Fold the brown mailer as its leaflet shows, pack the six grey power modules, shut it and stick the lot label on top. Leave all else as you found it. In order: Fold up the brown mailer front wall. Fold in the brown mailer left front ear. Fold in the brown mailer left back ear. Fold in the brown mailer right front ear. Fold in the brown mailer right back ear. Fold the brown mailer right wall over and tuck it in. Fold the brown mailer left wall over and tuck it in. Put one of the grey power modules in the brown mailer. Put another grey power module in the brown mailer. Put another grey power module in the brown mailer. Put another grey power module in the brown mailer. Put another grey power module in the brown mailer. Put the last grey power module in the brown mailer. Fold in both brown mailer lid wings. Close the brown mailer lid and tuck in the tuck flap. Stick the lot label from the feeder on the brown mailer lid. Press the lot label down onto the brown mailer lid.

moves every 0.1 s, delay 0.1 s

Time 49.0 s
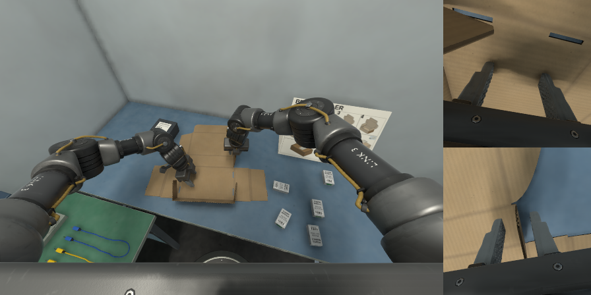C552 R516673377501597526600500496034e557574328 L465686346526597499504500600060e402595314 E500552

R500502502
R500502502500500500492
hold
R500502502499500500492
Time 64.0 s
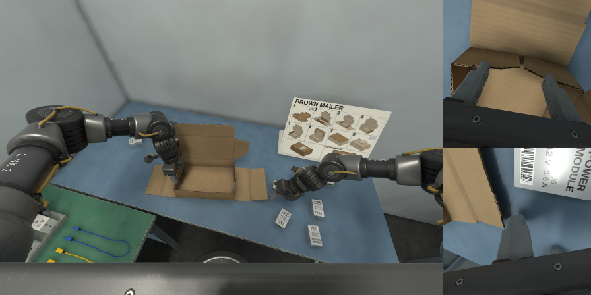C552 R556685322448586503585552495000e631584295 L449671344500600499506501600069e400574322 E500552

hold
hold
hold
hold
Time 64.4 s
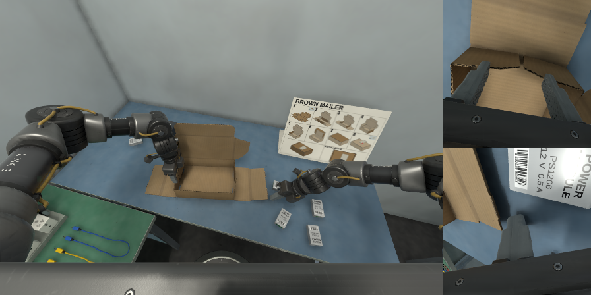C552 R556685322445584503584555495000e632584294 L449670344500600499506501600069e400574322 E500552

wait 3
R494501502500500503500
R488501502500500507500
R485501502500500509500
R485501503500500508500
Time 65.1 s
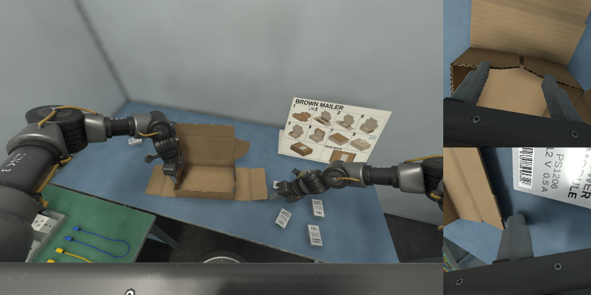C552 R553685322441580504580560496000e631586293 L449670344500600499506501600069e400574322 E500552

R486497505501501506500
R486493507
R482491509502501502500
R480491510502501502500
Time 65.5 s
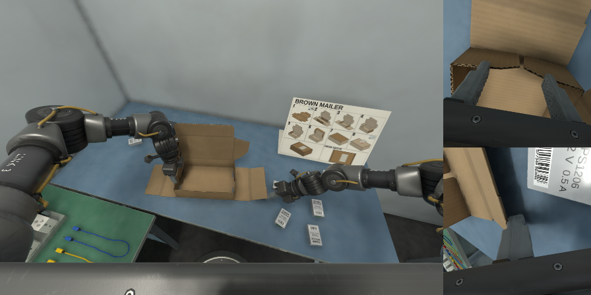C552 R549684322436576505576565495000e631587293 L448670345499600499506501600069e400574322 E500552

R481492508501501502500
R483494509501502502500
R486500509502502501500
R490506509502502500500
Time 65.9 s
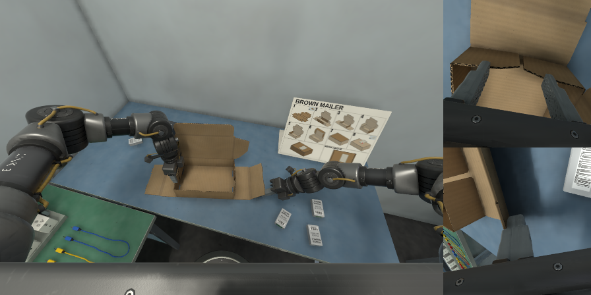C552 R543680325434574508574567496000e630588294 L449670345499600499506501600069e401574322 E500552

R488510511502502500500
R486513511502502500500
R487512507
R489509504500501500500
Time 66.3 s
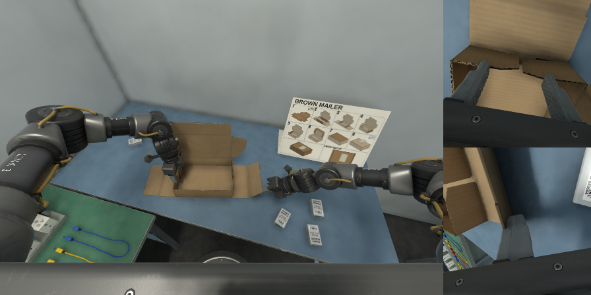C552 R541682329434574513574567496000e628590295 L448670345499600500506500600070e400574323 E500552

R489504508501502500500
R488500514503503500500
R487496519504504501500
R488495519505505501500
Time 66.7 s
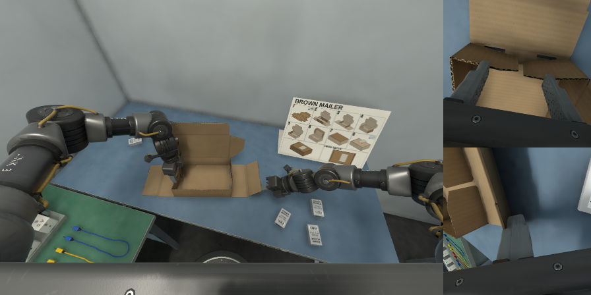C552 R540680331433573517573568497000e628591295 L448670345498600499506501600070e400574323 E500552

R488493521506506502500
R489491522506506503500
R490490524507507503500
R492490524508508501500
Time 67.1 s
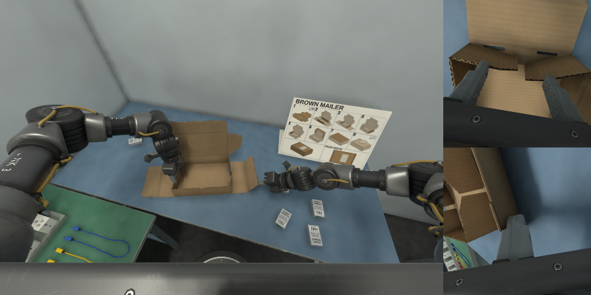C552 R537677338433569527571570496000e627592294 L448670345499600499506501600072e401574322 E500552

R492489525508508500500
R491488526508508500500e494501505
R489488525507507500500e492501507
R489488523506507500500
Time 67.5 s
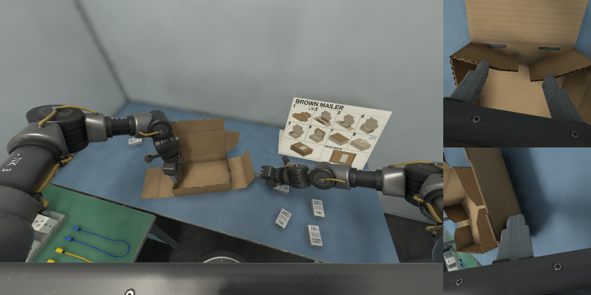C552 R534673347437566541571571496000e625593295 L449670345499600499506501600071e401574322 E500552

R491491516504505500500
hold
hold
hold
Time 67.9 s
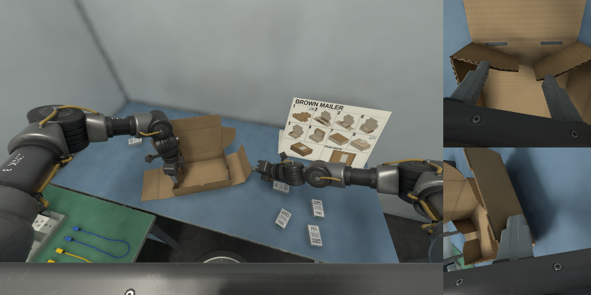C552 R532670351439564547571571496000e624593296 L449670345500600498506502600070e401574322 E500552

hold
R494497502
R489492501
R484489500
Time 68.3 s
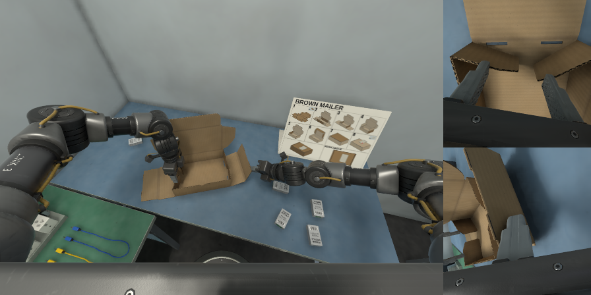C552 R531669351439564547571571496000e623593297 L449670345499600498506502600070e401574322 E500552

R482490499
R481492498
R480493498
R480494498
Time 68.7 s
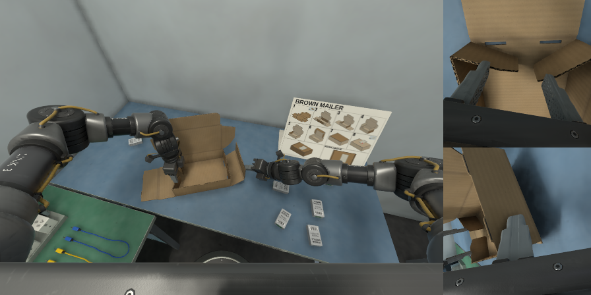C552 R526665350439563548570571496000e622593298 L449671345500600499506501600070e401574322 E500552

R480496498
R480497498
R484500498
R500504502
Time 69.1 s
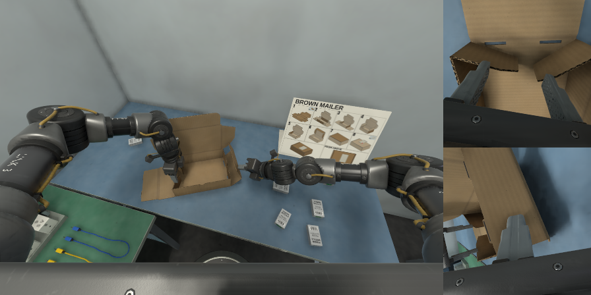C552 R518662349439563548570571496000e617595301 L449671345500600499506501600069e401574322 E500552

R517508505 L498512499
R528513507
R528517507e512497491
R527520507
